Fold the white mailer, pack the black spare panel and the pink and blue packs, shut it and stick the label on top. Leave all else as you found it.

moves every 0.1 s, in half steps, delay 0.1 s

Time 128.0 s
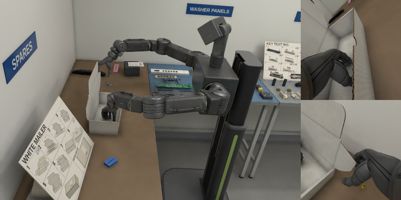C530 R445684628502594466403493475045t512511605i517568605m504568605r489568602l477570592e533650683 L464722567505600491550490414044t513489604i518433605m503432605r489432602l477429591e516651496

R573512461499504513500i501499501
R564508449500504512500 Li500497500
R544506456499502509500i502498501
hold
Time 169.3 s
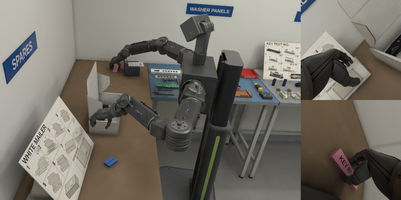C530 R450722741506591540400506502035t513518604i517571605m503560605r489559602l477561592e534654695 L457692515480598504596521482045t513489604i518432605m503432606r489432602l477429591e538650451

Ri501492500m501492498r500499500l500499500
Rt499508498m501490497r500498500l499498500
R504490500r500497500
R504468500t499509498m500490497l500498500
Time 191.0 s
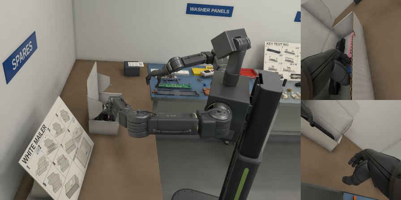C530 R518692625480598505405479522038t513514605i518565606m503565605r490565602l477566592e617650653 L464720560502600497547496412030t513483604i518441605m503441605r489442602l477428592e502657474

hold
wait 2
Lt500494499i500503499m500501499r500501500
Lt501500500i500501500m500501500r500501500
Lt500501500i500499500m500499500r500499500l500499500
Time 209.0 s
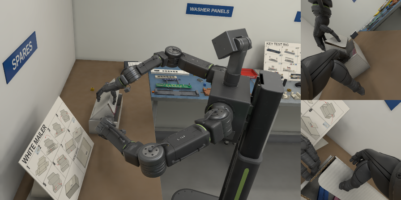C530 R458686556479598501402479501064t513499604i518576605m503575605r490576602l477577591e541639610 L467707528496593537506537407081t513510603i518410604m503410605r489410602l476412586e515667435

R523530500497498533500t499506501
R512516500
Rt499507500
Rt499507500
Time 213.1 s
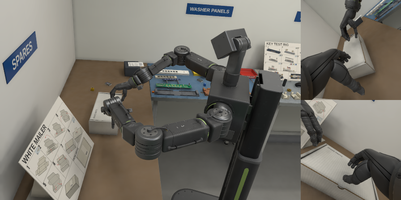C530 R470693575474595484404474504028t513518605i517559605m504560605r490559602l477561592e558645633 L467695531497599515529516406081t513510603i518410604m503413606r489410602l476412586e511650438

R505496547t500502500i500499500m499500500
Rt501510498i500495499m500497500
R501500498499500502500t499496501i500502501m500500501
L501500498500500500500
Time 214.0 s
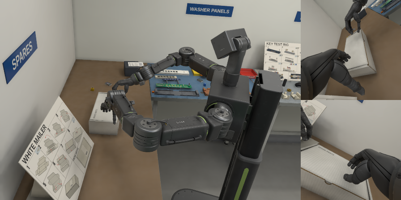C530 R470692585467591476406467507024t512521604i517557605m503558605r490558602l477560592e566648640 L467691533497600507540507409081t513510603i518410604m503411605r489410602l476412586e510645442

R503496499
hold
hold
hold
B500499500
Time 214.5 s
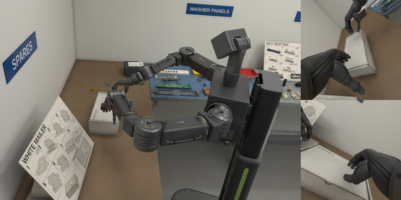C530 R470691585467591476406467507024t512521604i518558605m503558605r490558602l477560592e566648640 L467691533497600507540507409081t513510603i518410604m503411605r489410602l476412586e510645442

B500493500
B501481501
B502467501
B502454501
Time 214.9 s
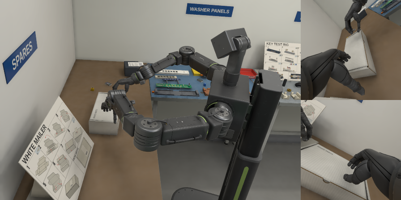C530 R471691587467592477406467506024t512521604i518558605m503558605r490558602l477560592e567648643 L468692535497600507540508409081t513510603i518410604m503411605r489410602l476412586e510645444

B502444501
B502438502
B503435503
B503435502
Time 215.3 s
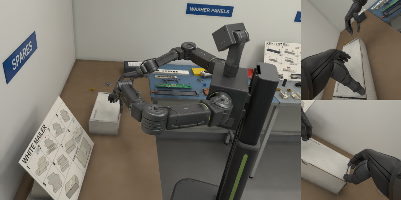C530 R476692609467591476406467506024t512521604i518558605m503558605r490558602l477560592e572648664 L473691556497600507541507409081t513510603i518410604m503411605r489410602l476412586e516645465

B503439502
B502446502
B502455502
B501467501
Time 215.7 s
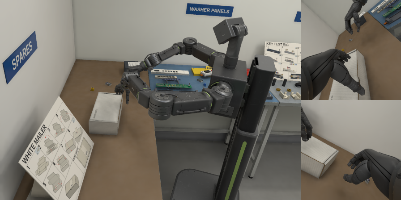C530 R482692635467591476406467506024t512521604i518558605m503558605r490558602l477560592e577648688 L480691583497600506541507409081t513510603i518410604m503411605r489410602l476412586e522645489

B501481500
hold
hold
hold
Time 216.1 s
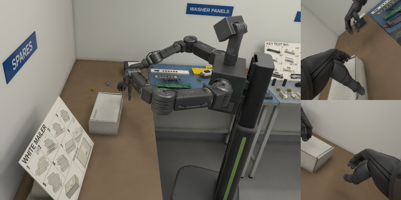C530 R484692642467591476406467506024t512521604i518558605m503558605r490558602l477560592e578648697 L481691589497600506541507409081t513510603i518410604m503411605r489410602l476412586e525645498

hold
hold
hold
hold
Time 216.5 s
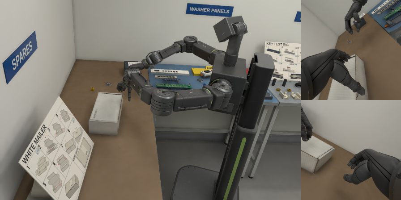C530 R483691640467591476406467505024t512521604i518558605m503558605r490558602l477560592e579648697 L481691588497600507541507409081t513510603i518410604m503411605r489410602l476412586e525645497

hold
R505494540495500509500 L493498464
R510492582488502516500 L486498428
R518490617485502522500 L480498398
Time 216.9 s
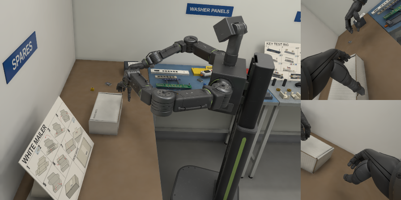C530 R483691641466591476406467505024t512521604i518558605m503558605r490558602l477560592e579648697 L481691588497600507541507409081t513510603i518410604m503411605r489410602l476412586e525645497

R528490624486502524500 L478500390
R533494623490502526500 L476500389
R539498621492502526500 L476500389e537508452
R544500620497500526500 L476500389e538502455
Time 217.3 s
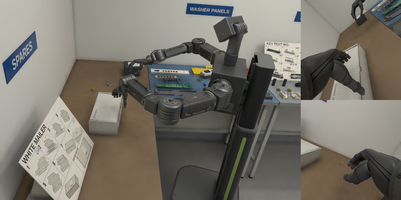C530 R487690663453582469412453510024t512521604i518558605m503558605r490558602l477560592e594653705 L476691568497600507541508409081t513510603i518410604m503411605r489410602l476412586e531648486

R550502618500500523500 L476500389
R553502616503500523500 L476498389
R555506613506500522500 L476498389498502499500
R559508610510500519500 L476498389
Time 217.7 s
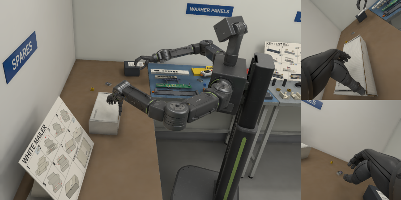C530 R494690681443576469418443510024t512521604i518558605m503558605r490558602l477560592e609656709 L472692552497600507541508409081t513510603i518410604m503411605r489410602l476412586e537649479

R560510608511500518500 L477500395
R562510609513500517500 L484500424
R563514608516500516500
R560516608517500514500
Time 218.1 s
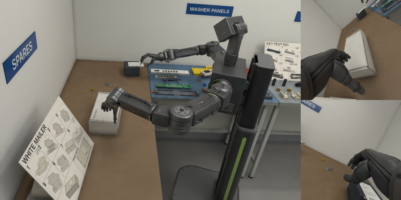C530 R505691701434571474426433505024t512521604i518558605m503558605r490558602l477560592e621658710 L468692534498600507540507409081t513510603i518410604m503411605r489410602l476412586e541650475

R557522609521500512500
R548526609522500510500
R537530609522500510500
R506536602520500514500
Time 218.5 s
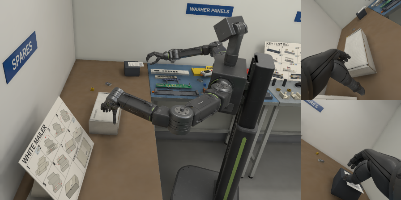C530 R513694718430569481430428498024t512521604i518558605m503558605r490558602l477560592e627658710 L467692533498600506540507409081t513510603i518410604m503411605r489410602l476412586e542650475

R478538591517500514500
R472530560
R480516530506502506500
hold
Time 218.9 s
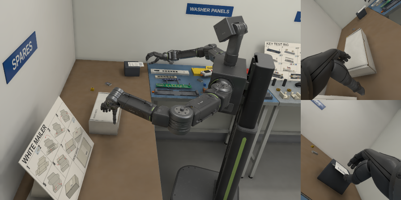C530 R512700734425565487436424490024t512521604i518558605m503558605r490558602l477560592e619663709 L467692533498600506541507409081t513510603i518410604m503411605r489410602l476412586e542650475

hold
hold
hold
hold
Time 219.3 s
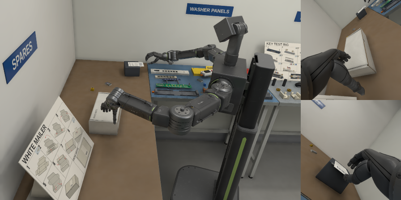C530 R511701735424564488436423490024t512521604i518558605m503558605r490558602l477560592e617664709 L467691533497600506541507409081t513510603i518410604m503411605r489410602l476412586e542650475

hold
R501498498
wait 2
R488514497498498511500
R477530496496498519500
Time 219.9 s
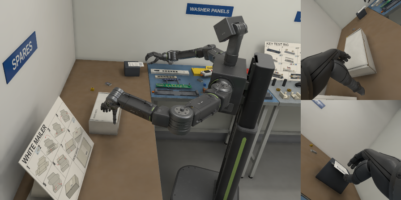C530 R511701735424564488437423490024t512521604i518558605m503558605r490558602l477560592e617664709 L467692533498600506541507409081t513510603i518410604m503411605r489410602l476412586e542650475

R467534493496498519500
R465524493497500512500
R463510492
R466502492
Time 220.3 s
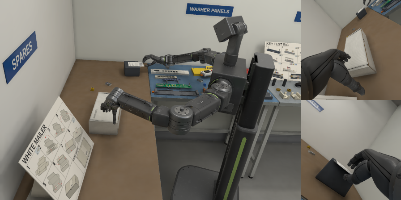C530 R505706734419557486444418491024t512521604i518558605m503558605r490558602l477560592e610670707 L467692534498600506541507409081t513510603i518410604m503411605r489410602l476412586e542650475

R476500493
hold
hold
L503498499
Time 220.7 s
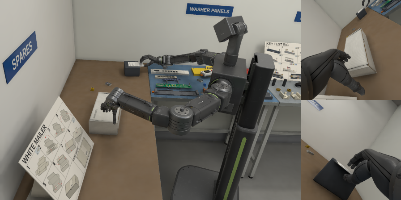C530 R501706734419556486444417491024t512521604i518558605m503558605r490558602l477560592e605672705 L467692533498600506540507409081t513510603i518410604m503411605r489410602l476412586e542650475

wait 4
R503498499
hold
hold
Rt500504500i500495500m500495500r500495500l500495500
R504498498
Rt500504500i500495500m500494500r500494500l500495500
Rt500504500i500494500m500494500r500494500l500494500
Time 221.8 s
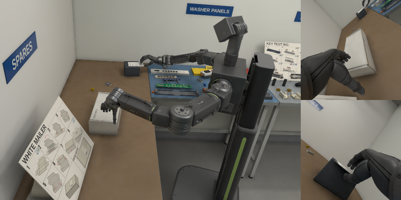C530 R501706734419556486444417491018t512524604i517554605m503554606r490555602l477556592e605672705 L467692533498600506541507409081t513510603i518410604m503411605r489410602l476412586e542650475

Rt500504500i500495500m500494500r500494500l500495500
Rt500504500i500494500m500494500r500494500l500494500
Rt500504500i500494499m500494499r500494500l500494500
Rt500504500i500494499m500495499r500494500l500494500
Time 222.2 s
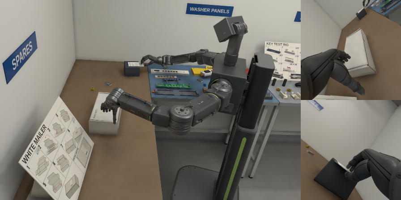C530 R502706733419556486444417491007t513528604i518548606m503547606r490548603l477550592e606672705 L467692533498600506541507409081t513510603i518410604m503411605r489410602l476412586e542650475

Rt500504500i500496500m500496500
Rt500502499i500499500m500499499r500495499l500495500
Rt501506498i500498499m500498499
hold
